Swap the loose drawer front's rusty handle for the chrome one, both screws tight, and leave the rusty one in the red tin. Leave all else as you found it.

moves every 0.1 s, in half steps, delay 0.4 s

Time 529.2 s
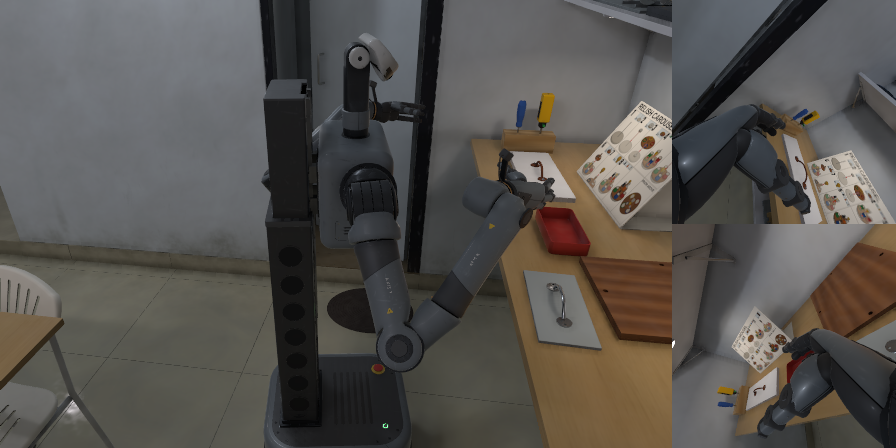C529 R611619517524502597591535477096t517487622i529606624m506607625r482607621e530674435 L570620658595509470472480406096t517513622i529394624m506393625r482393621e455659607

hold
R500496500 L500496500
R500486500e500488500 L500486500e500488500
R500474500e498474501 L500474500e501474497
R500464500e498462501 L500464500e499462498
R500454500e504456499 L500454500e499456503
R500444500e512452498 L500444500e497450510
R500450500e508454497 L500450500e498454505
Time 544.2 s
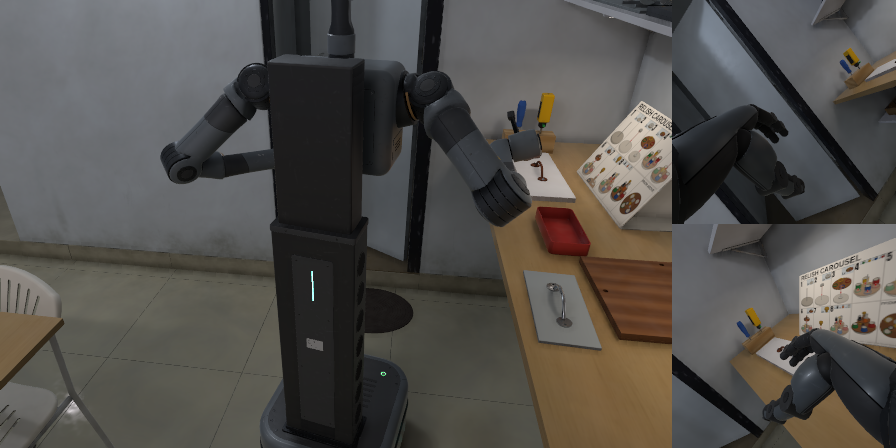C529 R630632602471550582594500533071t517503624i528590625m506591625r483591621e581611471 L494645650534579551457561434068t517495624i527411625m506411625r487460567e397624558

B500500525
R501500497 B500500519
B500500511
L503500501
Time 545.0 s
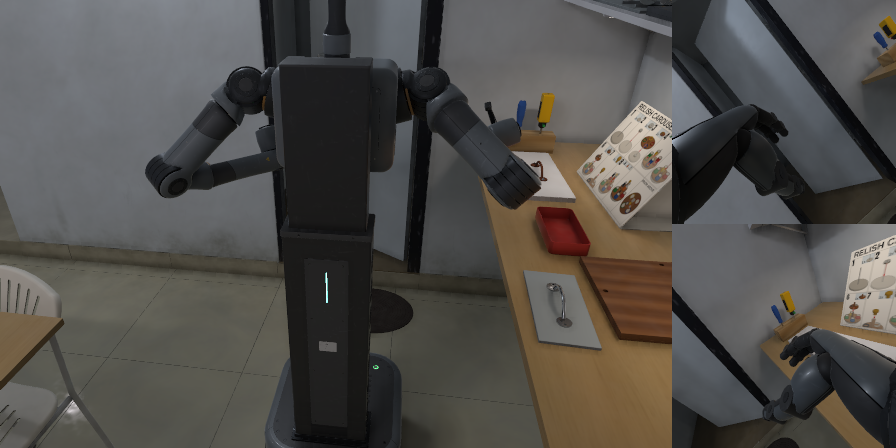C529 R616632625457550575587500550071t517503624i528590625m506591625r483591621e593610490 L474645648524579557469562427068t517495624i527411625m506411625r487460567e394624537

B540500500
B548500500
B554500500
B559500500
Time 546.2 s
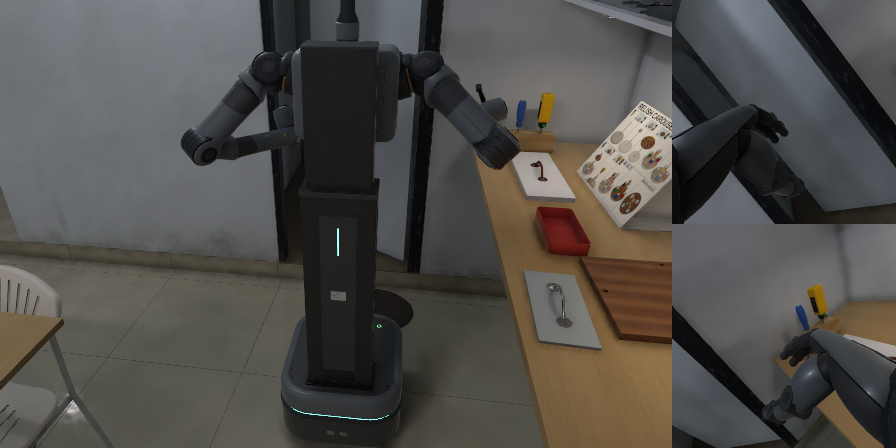C529 R625632686457550575587500550071t517503624i528590625m506591625r483591621e601610551 L482645709523579557470561427068t517495624i527411625m506411625r487460567e403624599

B554500500
B547500500
B539500500
B532500500
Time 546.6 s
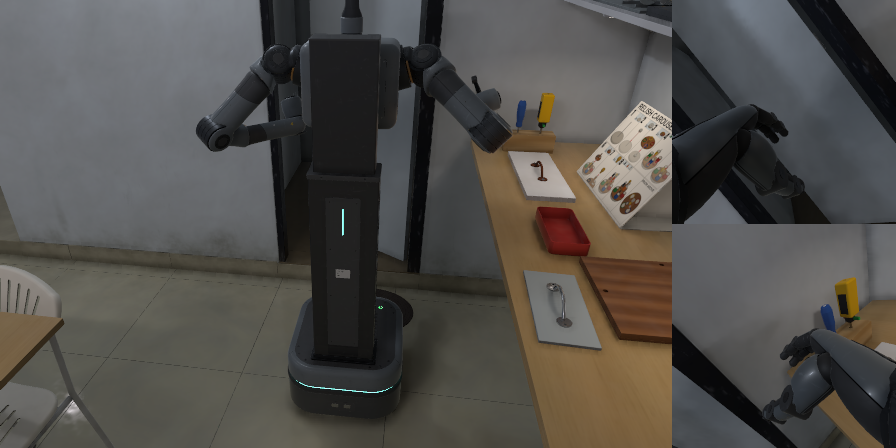C529 R628632711457550575587500550071t517503624i528590625m506591625r483591621e604610572 L486645734523579557470561427068t517495624i527411625m506411625r487460567e406624620

B523500500
B515500506
R514514510498500501500 B506500503
B501500494
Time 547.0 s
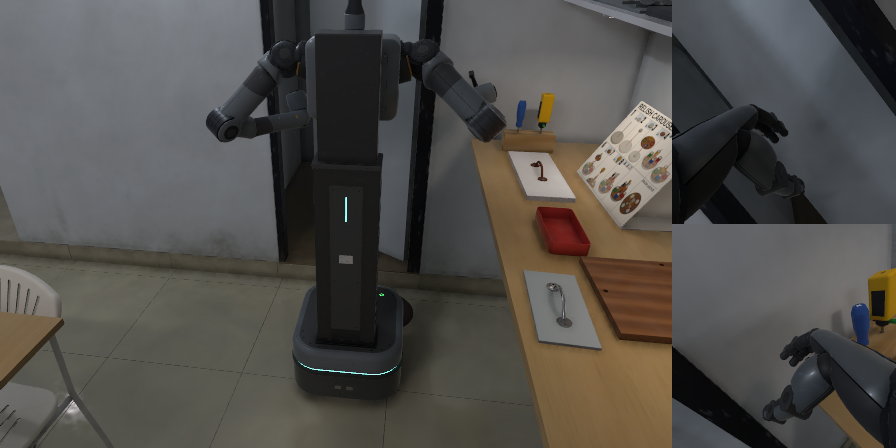C529 R631632731457550575587500549071t517503624i528590625m506591625r483591621e608610595 L489644754524579557469561427068t517495624i527411625m506411625r487460567e409624645

R514510497 B500500482
B500500470
R512506487 L514496491 B499500460
B499500451
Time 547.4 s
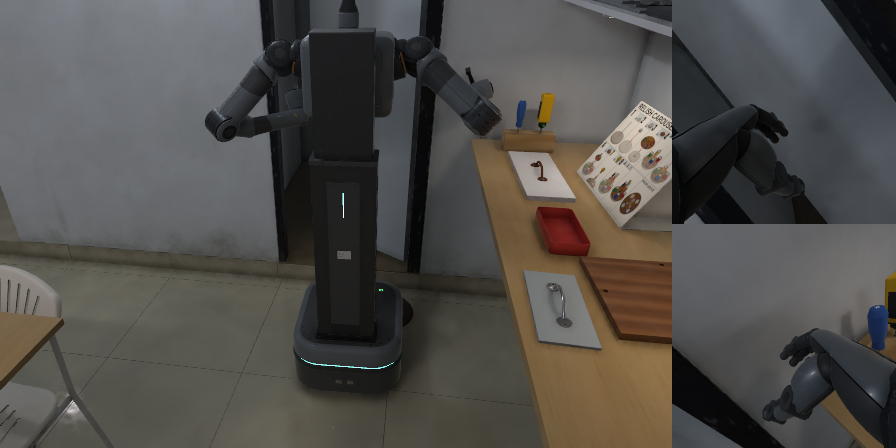C529 R630632737457551575586499550071t517503624i528590625m506591625r483591621e610610602 L487645759524579557470561427068t517495624i527411625m506411625r487460567e410626650

R506506500 L510502503500502500500 B500500444
R492498503500500500500 L496502506 B500500438
B500500432
B500500424
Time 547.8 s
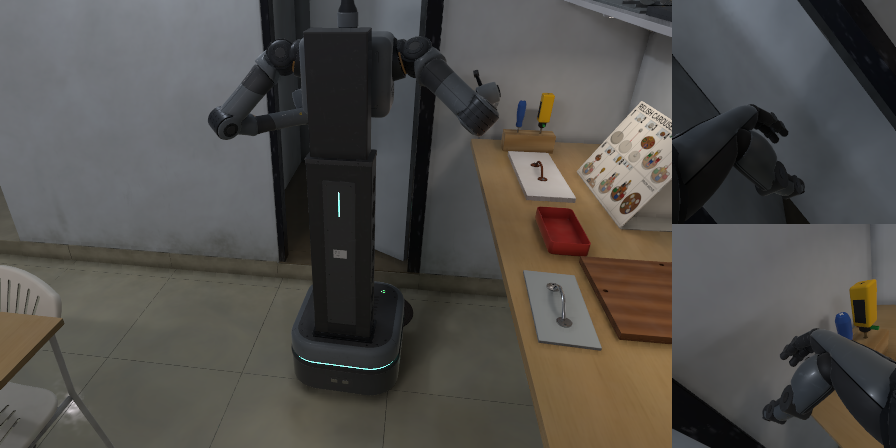C529 R639632724464550579591500542071t517503624i528590625m506591625r483591621e607608593 L499644759529579555463562431068t517495624i527411625m506411625r487460567e411626658

R475492507 B501500418
B500500418
L485508512 B500500420
B499500421
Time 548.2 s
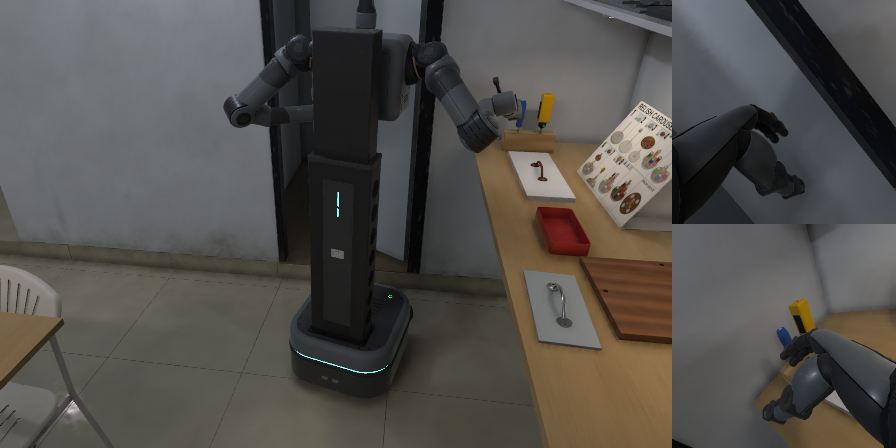C529 R655633698479550584597501524071t517503624i528591625m506591625r483591621e593610578 L524643759538579548450561439068t517495624i527411625m506411625r487460567e413624673

B499500423
B500500428
B500500434
L498506507 B500500441
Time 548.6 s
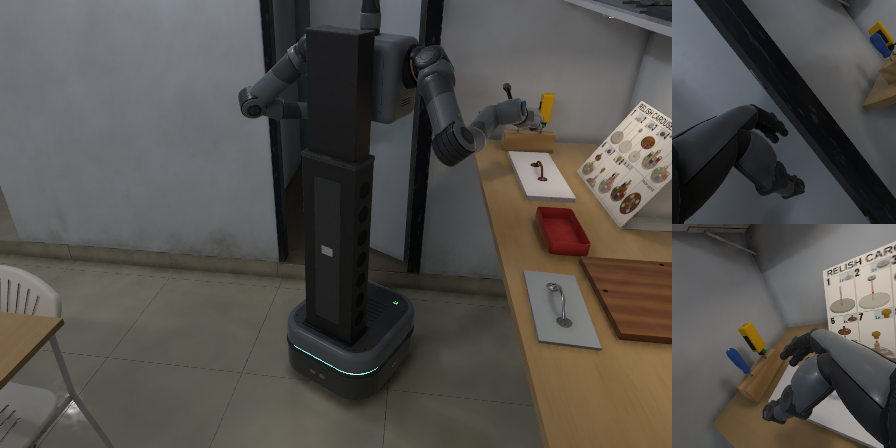C529 R661631664501550587600500499071t517503624i528591625m506591625r483591621e573613562 L549644755549579537437561453068t517495624i527411625m506411625r487460567e422623695

R495504510 B500500448
R495504508 L495504504 B500500457
R498506507 B500500467
R499506509 B500500478
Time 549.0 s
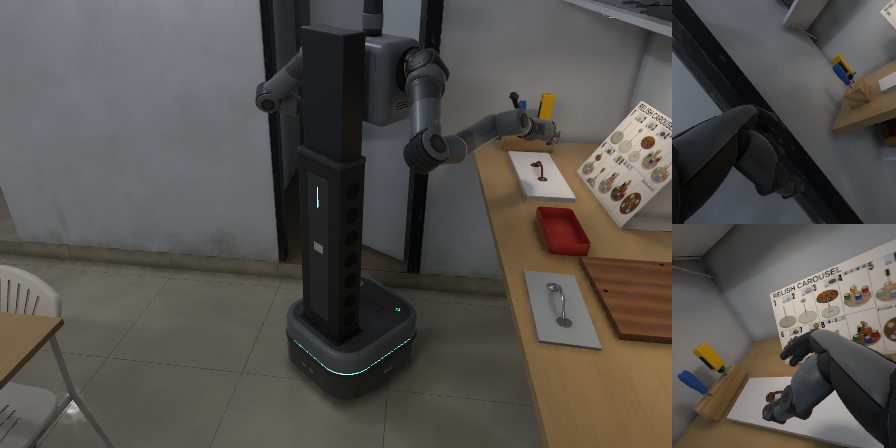C529 R662632631519550585598500478071t517503624i528591625m506591625r483591621e553613551 L572644745556579526428561468068t517495624i527411625m506411625r487460567e434623714

L498506505500498500500 B500500489
R498506511
hold
hold
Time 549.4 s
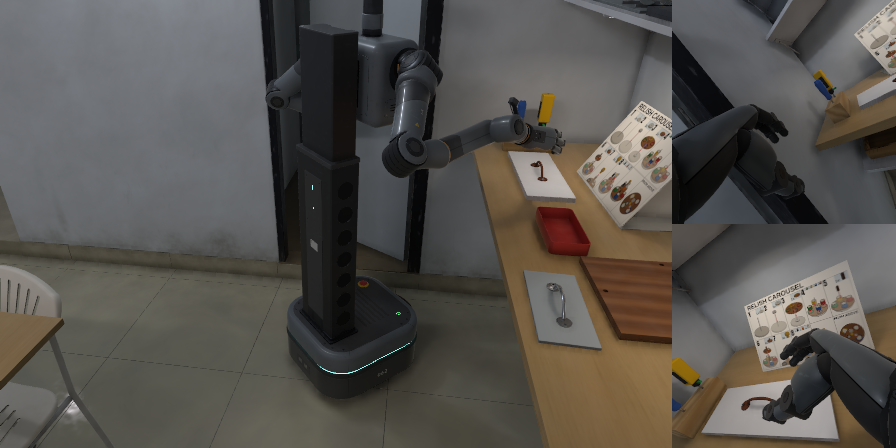C529 R658632614529550582594500466071t517503624i528591625m506591625r483591621e539613547 L583644737559579519425562477068t517495624i527411625m506411625r487460567e444622724

hold
R505500515500500500500 L497504503
R511500530
R522504556500498500500
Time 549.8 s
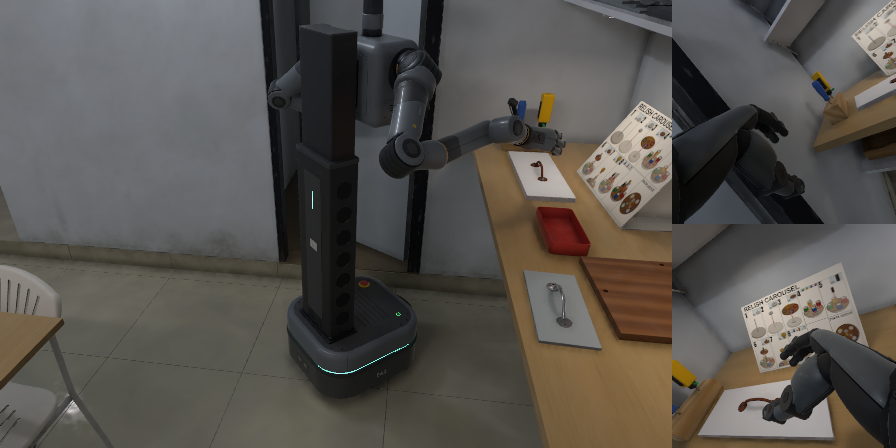C529 R658632613530550581594500465071t517503624i528590625m506591625r483591621e538614547 L584644737559579519425561477068t517495624i527411625m506411625r487460567e446623725

R532506578500496500500
R541504591498496501500
R545504596498494501500
R545504601
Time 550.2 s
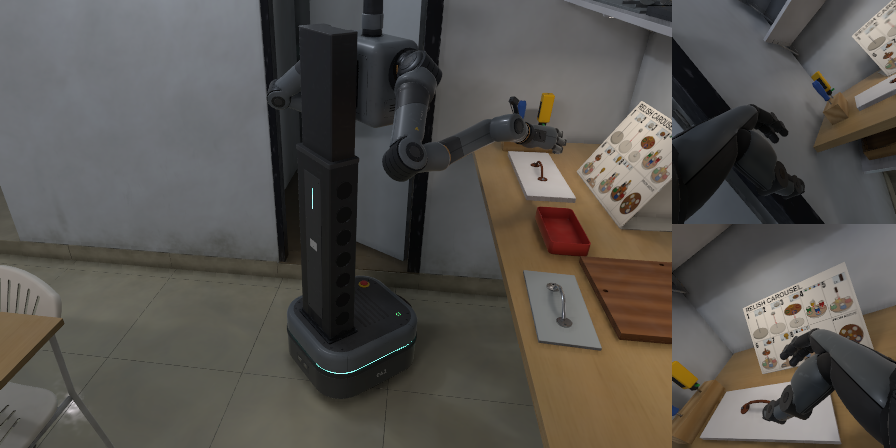C529 R660631617530550581594500465072t517503624i528591625m506591625r483591621e540616548 L583644737559579519425561477068t517495624i527411625m506411625r487460567e445622725

R544504599498496501500e591524535
R544504599498496501500e588516536
R546504598500496500500e582512545
R546502598500496500500
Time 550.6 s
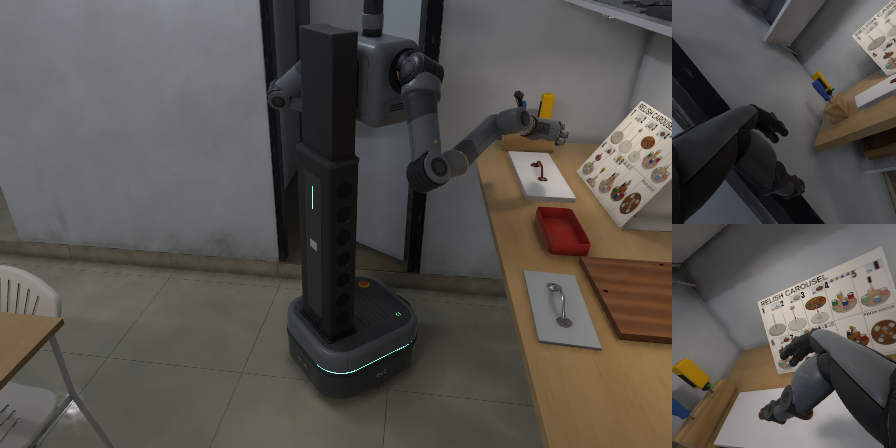C529 R670631636527550582595500469072t517503624i528591625m506591625r483591621e557629556 L584644737559579519425561477068t517495624i527411625m506411625r487460567e445622725

R544502599500494500500
R544504599
R546504598500496500500
R548504598500496500500e563490556
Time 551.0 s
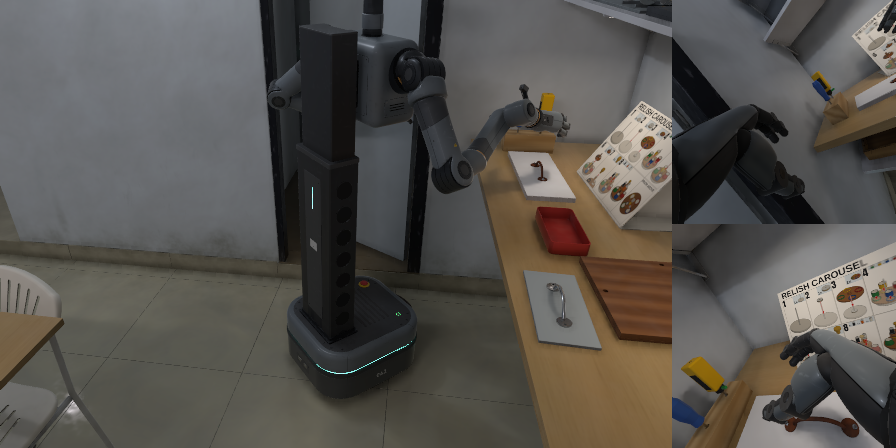C529 R680632657525550583596500472072t517503624i528591625m506591625r483591621e577636568 L583644737559579519425561477068t517495624i527411625m506411625r487460567e445622725

R547504596500496500500e560484555
R543504589500496500500
R537502580
R527504558500498500500
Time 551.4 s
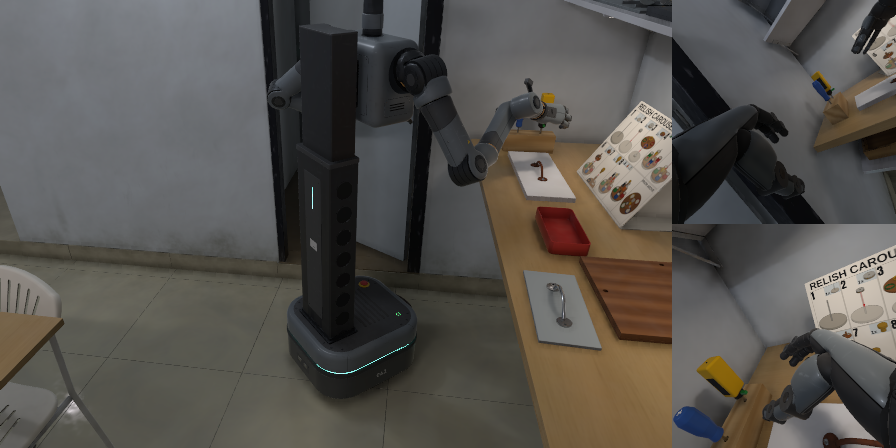C529 R690631678521550584597499476072t517503624i528591625m506591625r483591621e592638585 L583644737559579519425561477068t517495624i527411625m506411625r487460567e445622725

R515504535
R505504515
hold
R499504503
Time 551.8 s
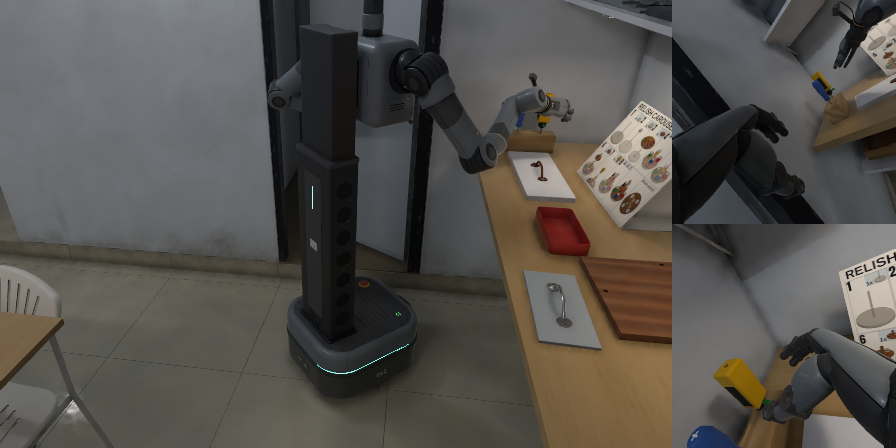C529 R699631696519550585598499478072t517503624i528591625m506591625r483591621e603636602 L584644737559579519425561477068t517495624i527411625m506411625r487460567e445623725

hold
hold
hold
R499506503
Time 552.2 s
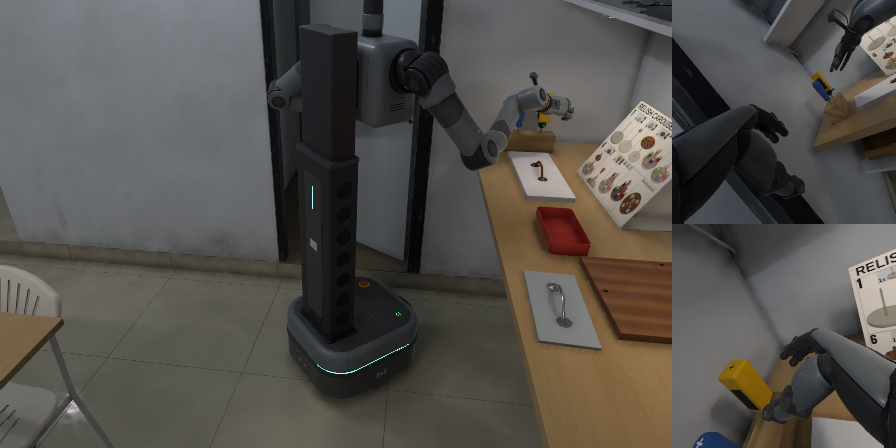C529 R700631699519550585598499479072t517503624i528591625m506591625r483591621e605635606 L584644737559579519425561477068t517495624i527411625m506411625r487460567e445623725

R499508503
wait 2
R499504504
hold
R500504506
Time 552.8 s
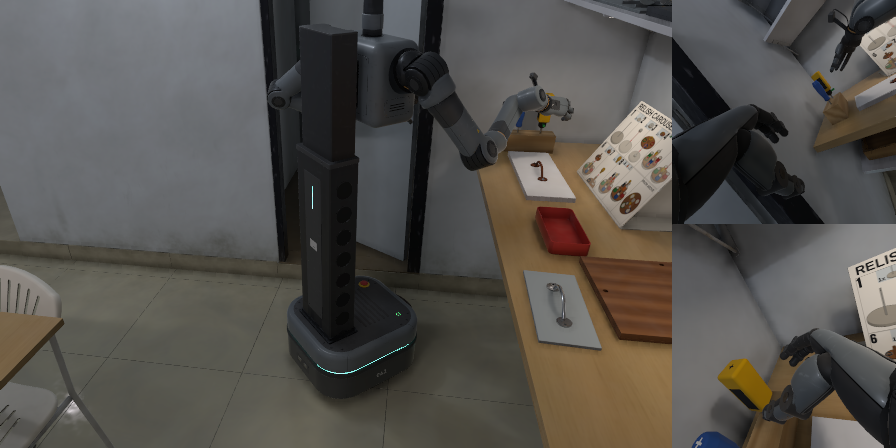C529 R700632699519550585598499479072t517503624i528591625m506591625r483591621e605635606 L584644737559579519425561477068t517495624i527411625m506411625r487460567e445623725

R501506515
R502510529500498500500
R504514545501496502500
R506518553499496503500t500502500i500496500m500496500r500496500
R508516552t500503500i500495500m500495500r500495500
R507514549500498500500i500495500m500495500r500495500
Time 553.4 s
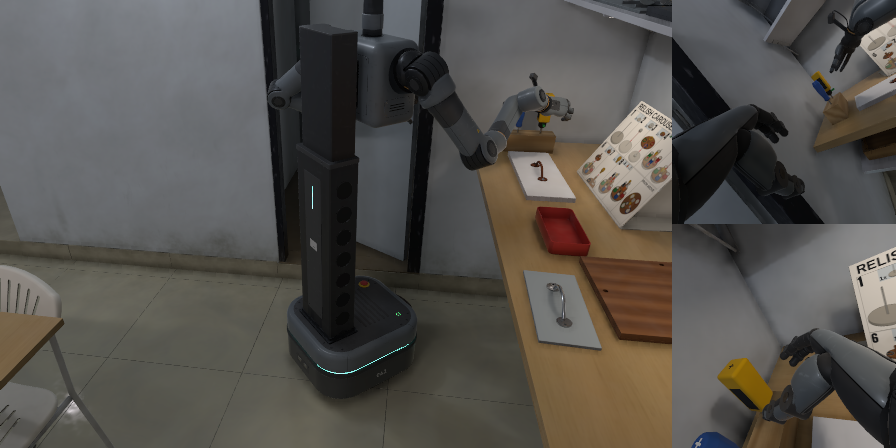C529 R700632700519550585598500479072t517503624i528591625m506591625r483591621e605635607 L583644737559579519425561477068t517495624i527411625m506411625r487460567e445623725

R506512547t500503500
R507512542e515486512
R504508535t500503500
R504506524t500501500i500498500m500499500
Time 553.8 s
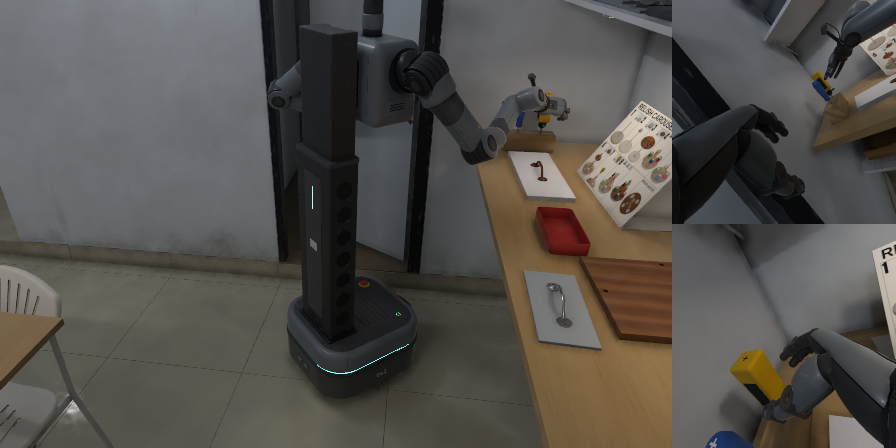C529 R702635711516550585598501481066t517504624i527587625m506587625r484587621e607633617 L584644737559579519425561477068t517495624i527411625m506411625r487460567e445623725

R500506513t500499500i500499500
Rt500500499
Rt500506500i500497500m500498500
Rt500502500i500496500m500496500r500496500
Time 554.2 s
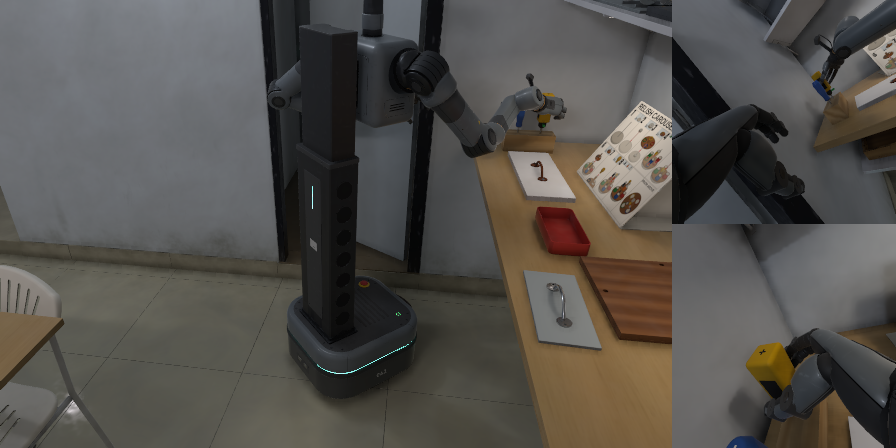C529 R703637719515550585598500482062t517507624i527585625m506585625r484586621e609631622 L583644737559579519425561477068t517495624i527411625m506411625r487460567e445623725

Rt500505500i500495500m500495500r500495500
Rt500504500i500495500m500495500r500495500
Ri500495500m500495500r500495500
Rt500504500i500495500m500495500r500495500
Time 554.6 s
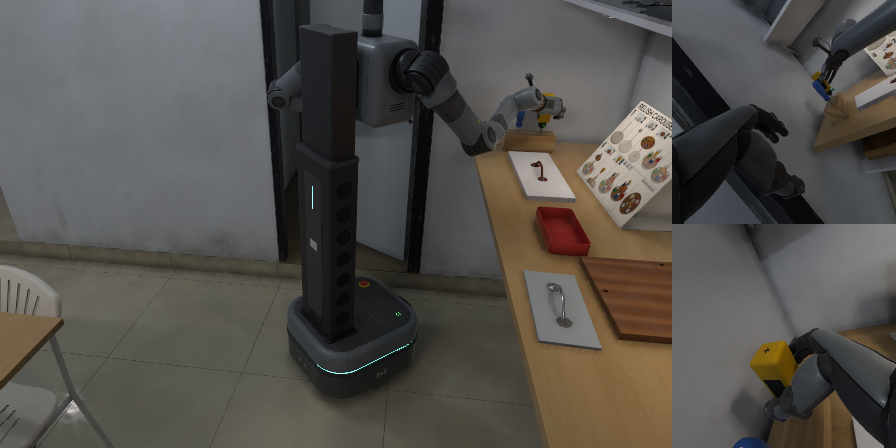C529 R703637720515550585598500482059t517508624i527584625m506584625r484586621e609631624 L583644737559579519425561477068t517495624i527411625m506411625r487460567e445623725

Rt500504500i500495500m500495500r500495500
Rt500504500i500495500m500495500r500495500
Rt499504500i500495500m500495500r500495500
Rt499500500i500499500m500495500r500495500
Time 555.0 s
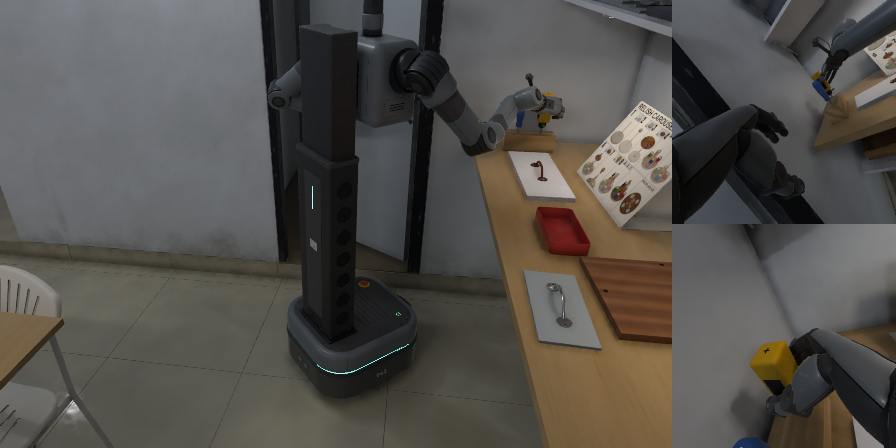C529 R703637720515550585598500482048t517513624i526577625m506578625r484580621e609631624 L584644737559579519425561477068t517495624i527411625m506411625r487460567e445623725

Rt500505499i500497499m500499499r501493500
Rt501517497i499492498m500497498r500498499
Rt503529493i499486496m500494497r500496499
Rt503531492i499485496m500492498r500495499
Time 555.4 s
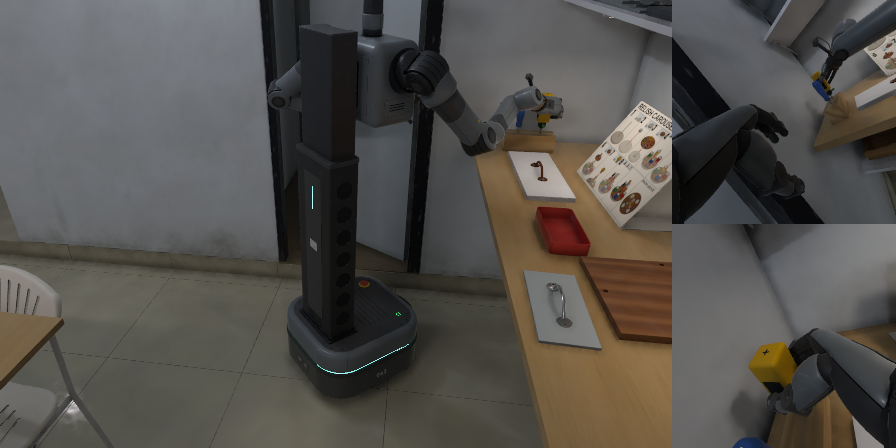C529 R703637720515550585598500482039t517516624i526572625m506573625r485573621e609631624 L584644737559579519425561477068t517495624i527411625m506411625r487460567e445623725

Rt503531492i499483496m500491498r500496499
hold
Rr500495499
Rr500496499
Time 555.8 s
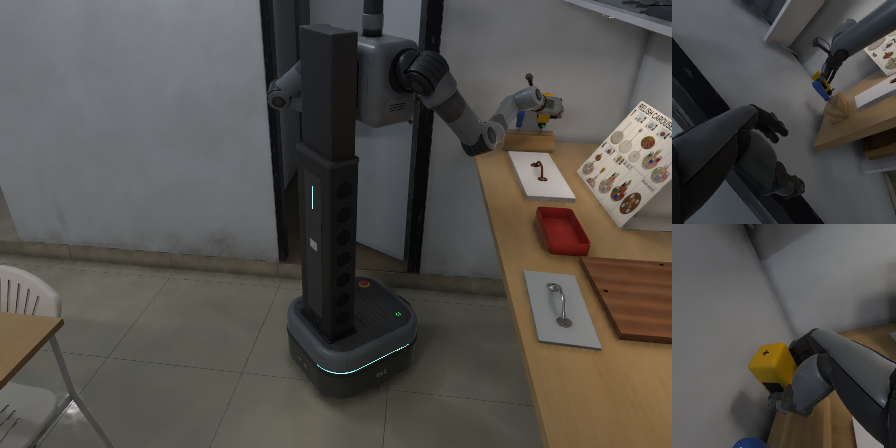C529 R703637720516550585598500482036t517518623i526571624m506572624r485572621e609631624 L584644737559579519425561477068t517495624i527411625m506411625r487460567e445623725

R499498503
R499488503
R499470504
R499448503
R498436501
R497432503
R497430497e528478471
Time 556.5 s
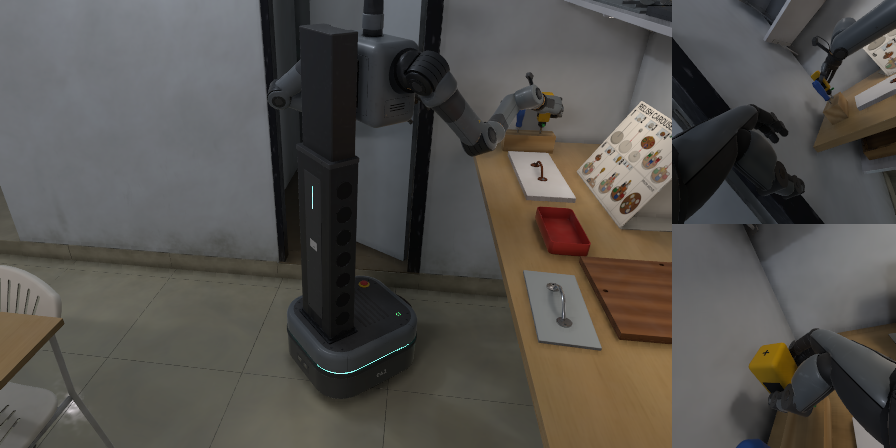C529 R703635720515550585598500482036t517518624i526571625m506571624r485572621e609630623 L584644737558579519425561477068t517495624i527411625m506411625r487460567e445623725

R494428477e526482454
R489436451e516492437
R483462423e501508415
R478486404500502500500e485520399
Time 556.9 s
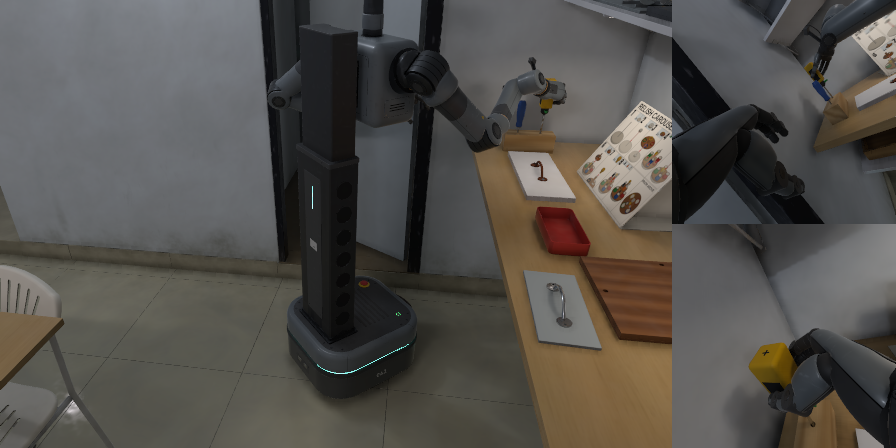C529 R703621720516550585598500482036t517518624i526570625m506571624r485572621e612627624 L584644737559579519425561477068t517495624i527411625m506411625r487460567e445623725

R473498397500506500500e472526398
R470500405498514501500e464526411
R466502423498526501500e460528436
R463502439498534501500
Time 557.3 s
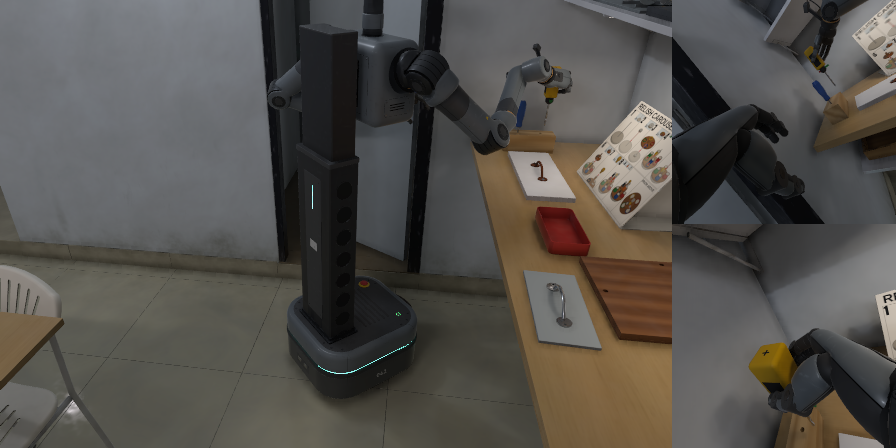C529 R701610707516550585598500481036t517518624i526570625m506571624r485572621e615626615 L584644737559579519425561477068t517495624i527411625m506411625r487460567e445622725

R465502449500536500500
R467502450500538500500t505531491
R467502450498538501500
R468502452498538501500
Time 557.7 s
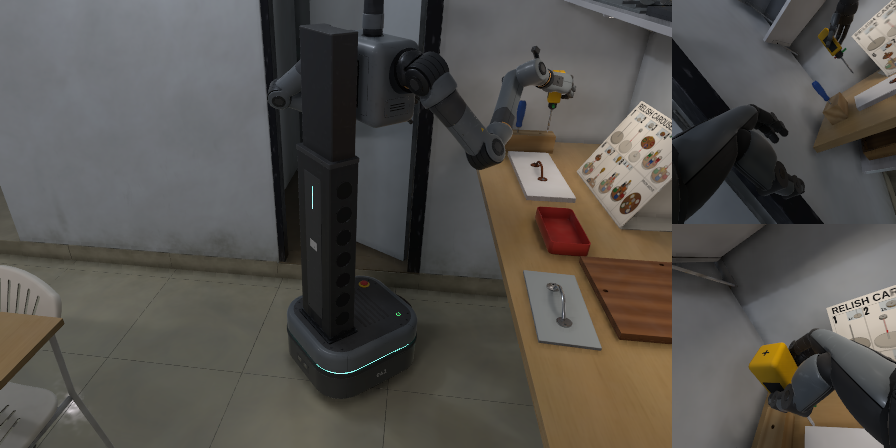C529 R695609686528550582594500467036t517518624i526570625m506571624r485572621e608632601 L584644736559579519425561477068t517495624i527411625m506411625r487460567e446622725

R468502454500538500500
R468504454500536500500e474514482
R470502458500534500500e479510482
R474502465498530501500e482508485
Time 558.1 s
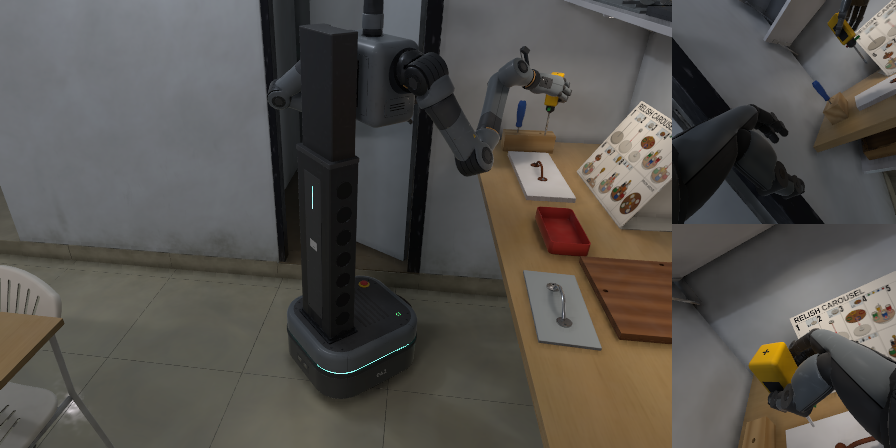C529 R688608673552550569580500440036t518519624i526571625m506572624r485572621e599639601 L584644737559579519425561477068t517495624i527411625m506411625r487460567e445622725

R484502478498520501500
R490504491499512503500
R495504498501506502500
R499502503500502500500
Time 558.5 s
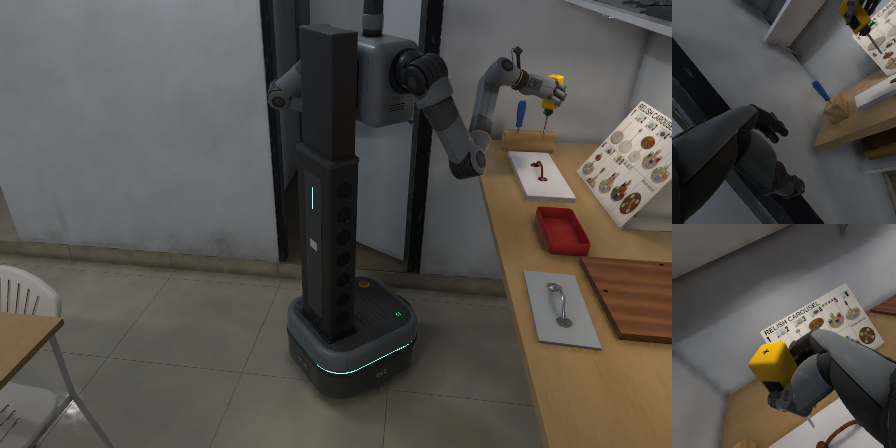C529 R682608663567549556564500423036t518519624i526571625m506572624r485572621e596641601 L584644737559579519425561477068t517495624i527411625m506411625r487460567e445623725

hold
hold
hold
hold
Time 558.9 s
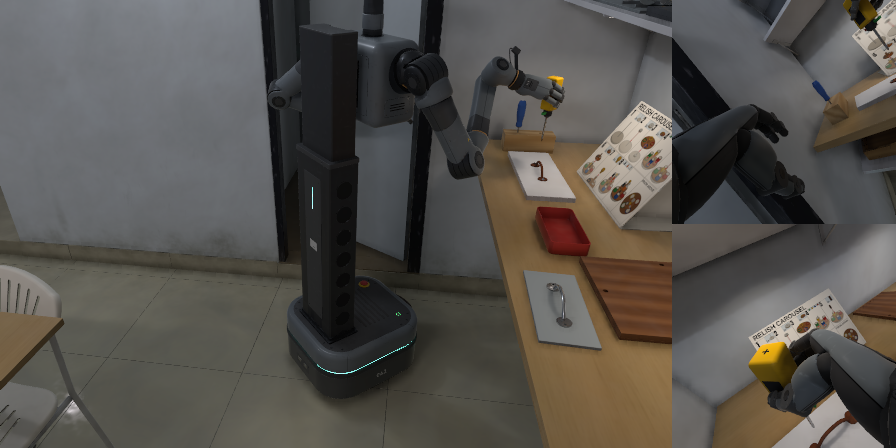C529 R681608660570550551558500419036t518519624i526571625m506572624r485572621e595641603 L584644737559579519425561477068t517495624i527411625m506411625r487460567e445623725

hold
R498500505
hold
Rt503530492
hold
R499502504
B500500499
R500500506 L499504503 B500500498
R498500507 L501504502 B500500496
R497502510 L503504501500502500500 B500500494
R497502510500498500500 L503504501 B500500492
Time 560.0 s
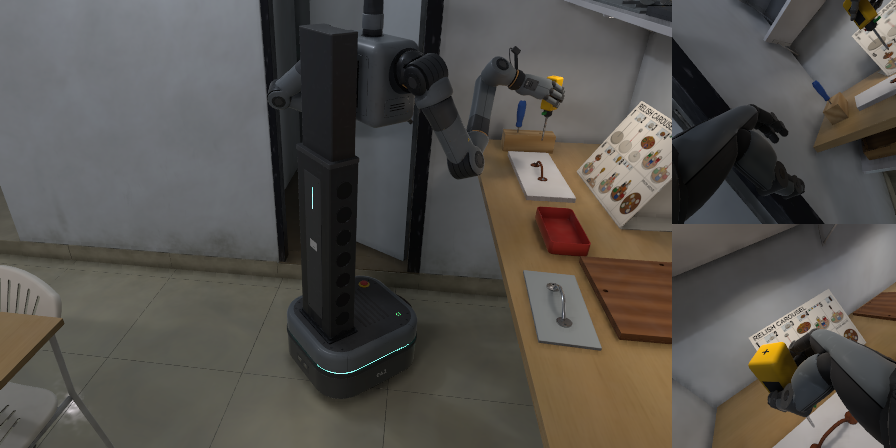C529 R681608661571550550558500419036t517519624i526571625m506572624r485572621e595641603 L584644737559579519425561477068t517495624i527411625m506411625r487460567e445623725

R498500513 L500506500 B500500491
R498500518500498500500 L500504500 B500500490
R497502522500496500500 L501504502500502500500 B500500489
R497502527 L501504502 B500500488
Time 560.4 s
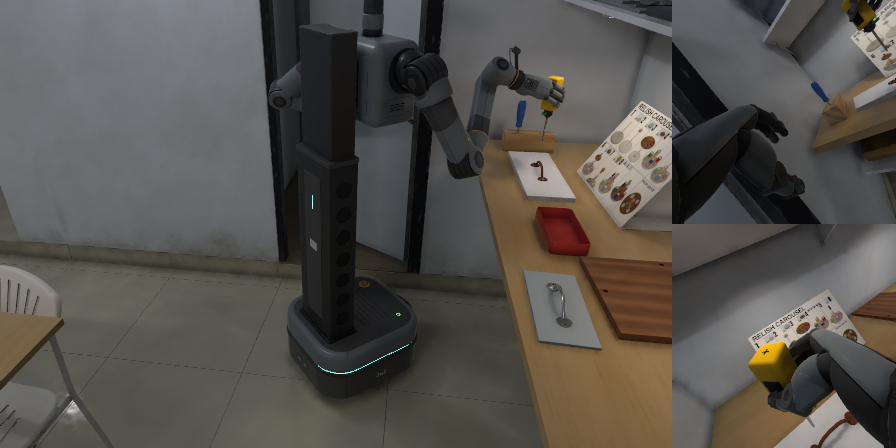C529 R681608660571550550557500418036t517519624i526571625m506572624r485572621e595641603 L585644736559579518424561478068t517495624i527411625m506411625r487460567e447623727

R498500529500496500500 L503506501 B500500487
R496500531500494500500 L502504499 B500500485
R496502531499494503500 L500504500499502498500 B500500484
R497502533499494503500e502498489 L500504500 B500500483
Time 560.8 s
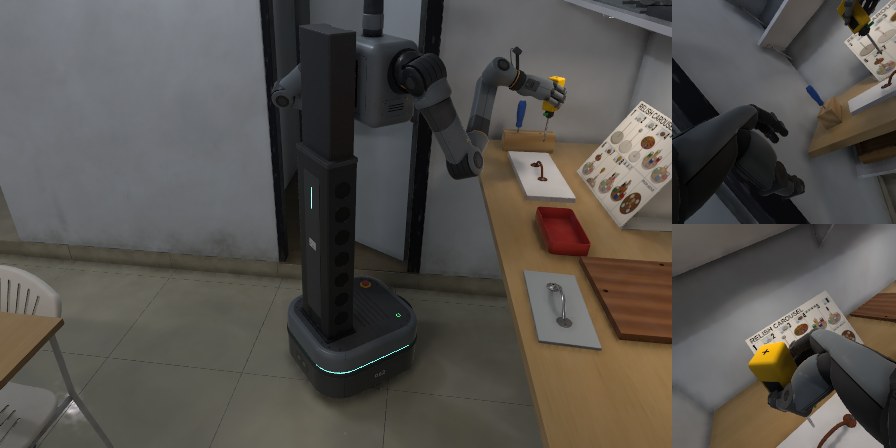C529 R681608658572550549557500418036t517519624i526571625m506572624r485572621e594641602 L588644733559579516423561481068t517495624i527411625m506411625r487460567e450623730

R497502539500494500500e502498489 L501504502 B500500482
R496502542500494500500e499498492 L503504501 B500500480
R497500544500492500500e500500494 B500500479
R497500546500492500500e501500496 L501504502500502500500 B500500479
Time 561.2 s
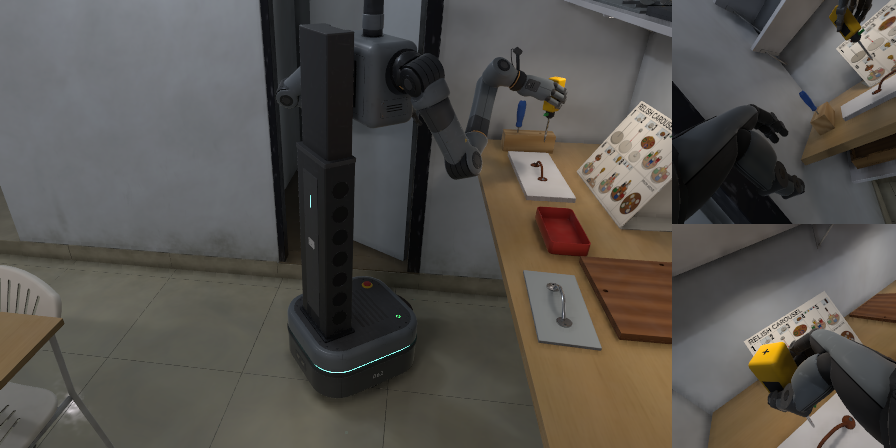C529 R681608656572550548556500417036t517519624i526571625m506572624r485572621e593640601 L593644728560579512422562486068t517495624i527411625m506411625r487460567e455623733

R496502548500492500500e501500497 B500500479
R495502551500492500500 L499504503 B500500478
R496502553501492502500 L501506502 B500500477
R496500553501490502500 B500500476
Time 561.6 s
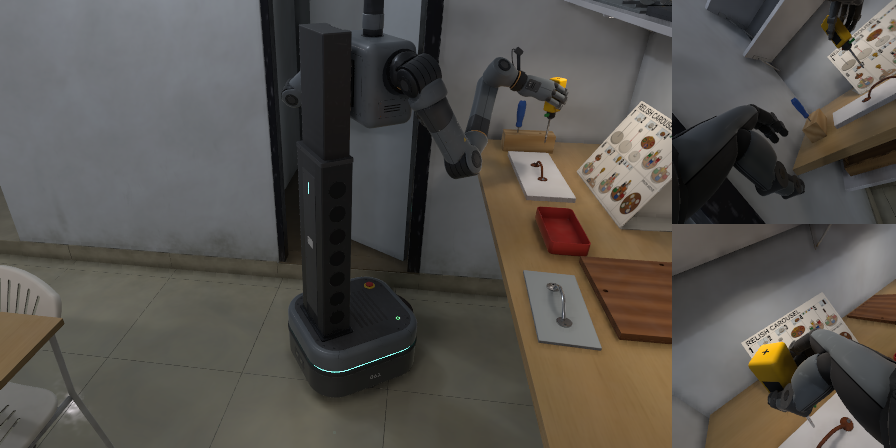C529 R681608655572550548555500417036t517519624i526571625m506572624r485572621e593639600 L598644723561579509422562490068t517495624i527411625m506411625r487460567e460624736

R497502552500490500500 L501504502 B500500476
R498502554500490500500 B500500476
R497502556500490500500e505496496 L499504503 B500500475
R495502557500490500500e504496494 B500500475
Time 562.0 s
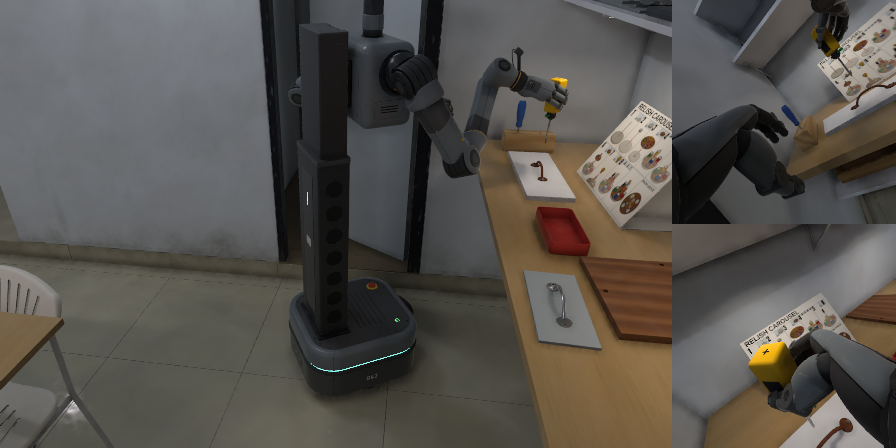C529 R681608654573550547554500416036t517519624i526571625m506572624r485572621e591639600 L604644717561579504421561496068t517495624i527411625m506411625r487460567e467624740

R497502556500490500500e502498499 B500500475
R498502558500490500500e501498502 B500500476
R498502558500490500500e503498501 B500500476
R496502559501490502500e502498499 B500500476
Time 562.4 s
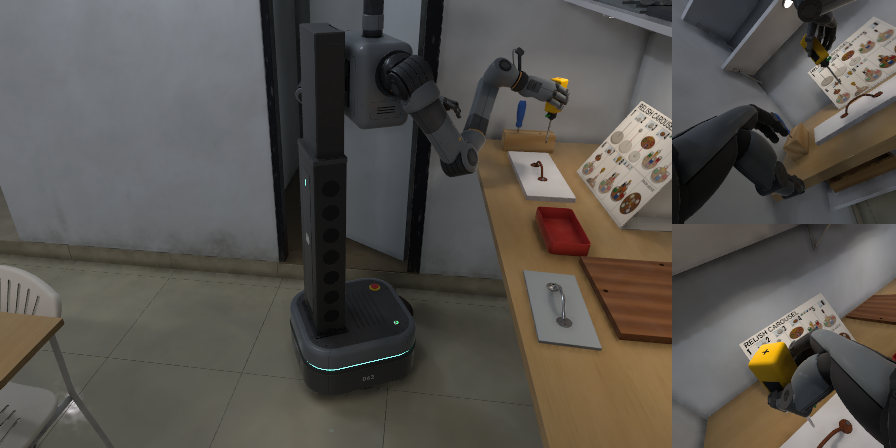C529 R681608653573550547554500416036t517519624i526571625m506572624r485572621e589637598 L610644709561579499421561503068t517495624i527411625m506411625r487460567e476624744

R495500557500492500500 B500500475
R496500553500492500500 L499504503 B501500474
R499502549500492500500 L499504503500502500500 B501500474
R501502549500490500500 B501500475
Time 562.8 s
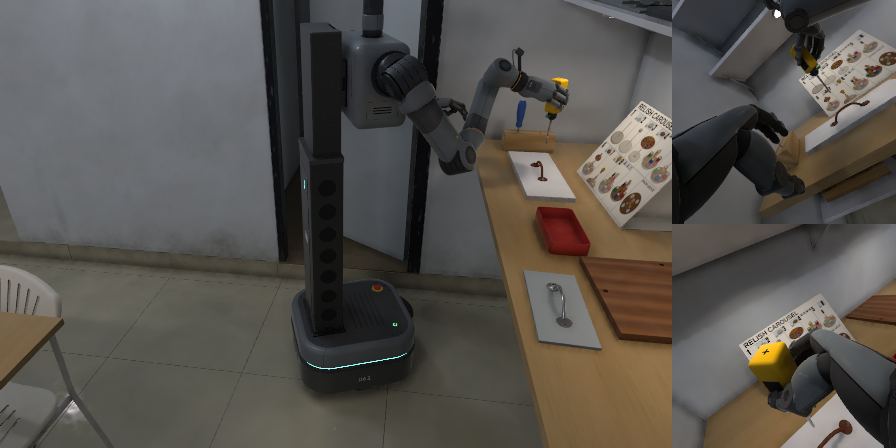C529 R681608653573550547555500416036t517519624i526571625m506572624r485572621e588636598 L613644703561579495421561508068t517495624i527411625m506411625r487460567e481624746

R499502551501490502500 B501500477
R497502552501492502500e503500497 L498504505 B501500478
R497500552500492500500 L498502505498498501500 B500500480
R498502547500490500500 L498502505 B500500482
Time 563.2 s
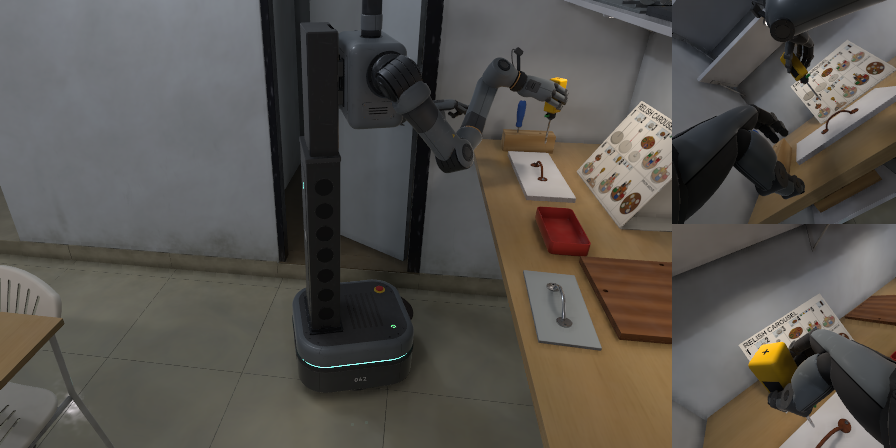C529 R681608653573550547554500416036t517519624i526571625m506572624r485572621e586634598 L616644696561579491422561514068t517495624i527411625m506411625r487460567e489624749

R496498542500490500500 L497500503500498500500 B500500484
R498500535500492500500 L497498499501498497500 B499500487
R498500530503492501500 L498498494502498499500 B499500489
R497498527503494501500 L495498493 B500500488
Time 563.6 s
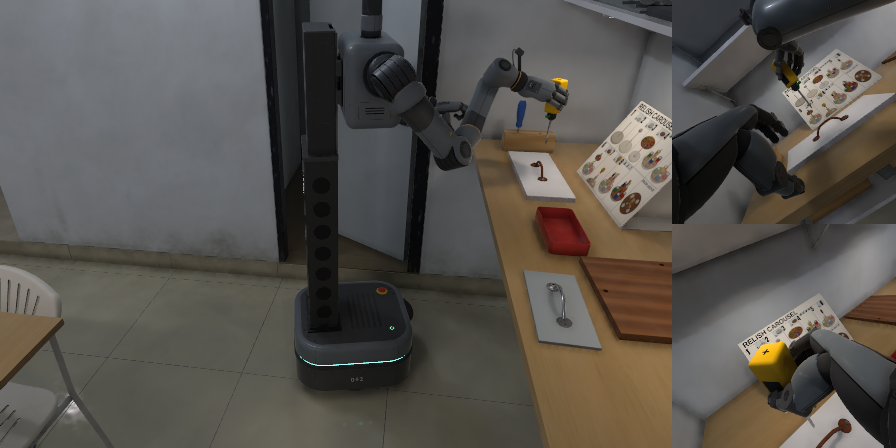C529 R681608654573550547554500416036t517519624i526571625m506572624r485572621e585632597 L620645689559579485423561519068t517495624i527411625m506411625r487460567e498624751

R495496521502496499500e506492506 L498498494 B500500485
R497498520500496500500 B500500486
R498498524500496500500 B500500488
R497498527500496500500 L498500505 B500500491
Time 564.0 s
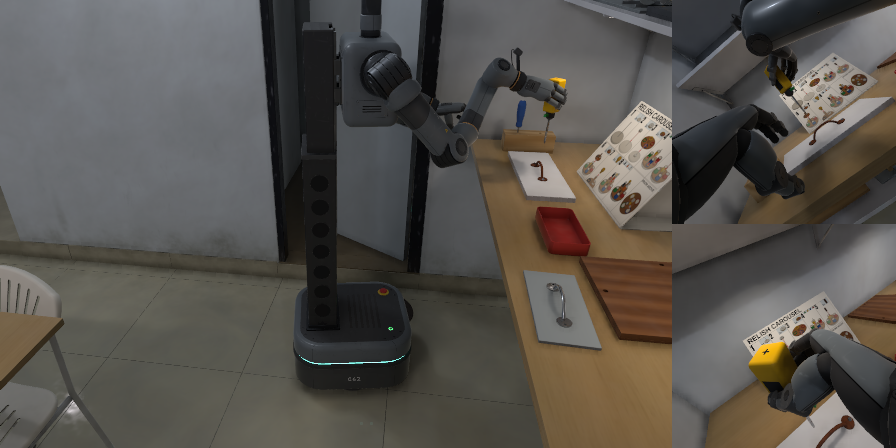C529 R681609658571550548556500417036t517519624i526571625m506572624r485572621e583632597 L621645687559579484424561520068t517495624i527411625m506411625r487460567e501625750

R496498525500494500500 L496500508500498500500 B500500493
R497496522 L495500508 B500500495
R498498518500498500500 L496498506499498498500 B500500496
R498498513500498500500 L498498505
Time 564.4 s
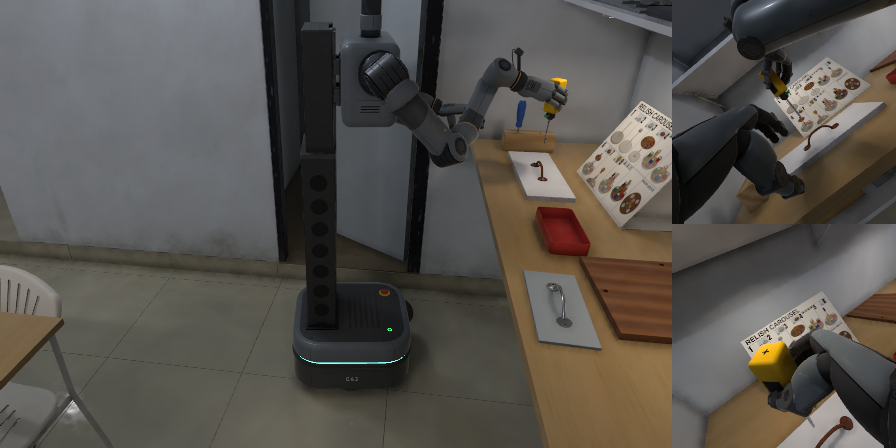C529 R681608656572550548555501417036t517519624i526571625m506572624r485572621e583631596 L623645682559579482425561524068t517495624i527411625m506411625r487460567e506625751

R498498511 L498500505500498500500
R497498510500498500500 L498500505
R498498507t502530492r500496499 L498500505
hold
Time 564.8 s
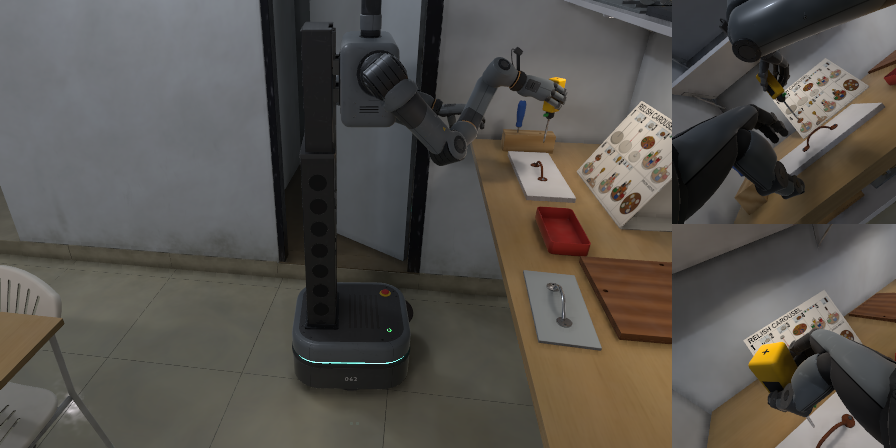C529 R681608658571550549556501417036t517519624i526571625m506572624r485572621e582630597 L623644682559579482425562524068t517495624i527411625m506411625r487460567e505625750

hold
R497498499
hold
hold
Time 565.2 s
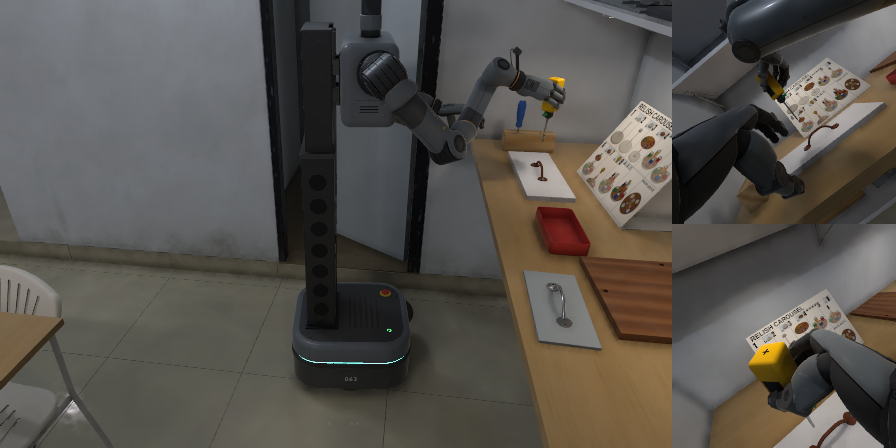C529 R681608660571550550557501418036t517519624i526571625m506572624r485572621e582630598 L623645683559579482425562523068t517495624i527411625m506411625r487460567e504624750

L511502502500502500500
L527504503500504500500
L550506508499510498500
L572510512499514498500
L590512514499516498500
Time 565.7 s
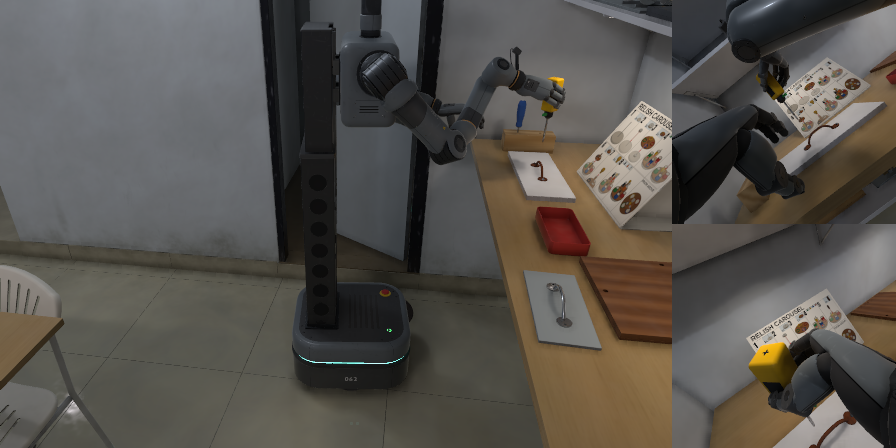C529 R681608660571550550557501418036t517519624i526571625m506572624r485572621e582630598 L622645683559579482425562523068t517495624i527411625m506411625r487460567e504624750

R501500502 L599512515499516498500
R500506511e508494493 L602512516499516498500
R501514521e517486488 L602512516499518498500
R505532537500498500500e521480488 L601512515497518499500
